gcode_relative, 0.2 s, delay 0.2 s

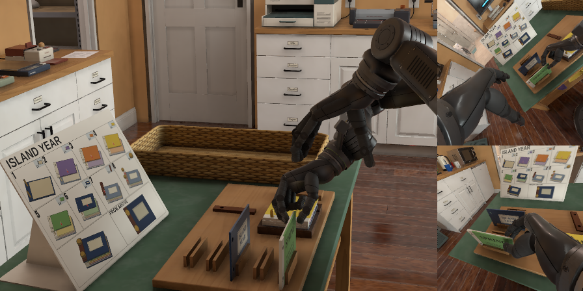R 446 41 112, 9 70 -71, 99 -14 0, 13, tips 15 34 124, 23 62 125, 6 62 125, -10 40 66, -22 39 60. L 370 219 302, 0 0 -100, -95 31 0, 96, tips 15 12 123, 21 -106 124, 4 -106 125, -13 -107 122, -28 -104 102. Base. Camera 390 1337 667, 15 -94 -29, -99 -15 -3

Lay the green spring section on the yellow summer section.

T1 G91 G1 X0.9 Y0.6 Z0.5 A0.0 B0.0 C0.0 S0.0
T1 M100 (thumb) -0.2 2.7 0.5
T1 M100 (index) 0.0 -3.9 0.2
T1 M100 (middle) 0.0 -3.5 0.2
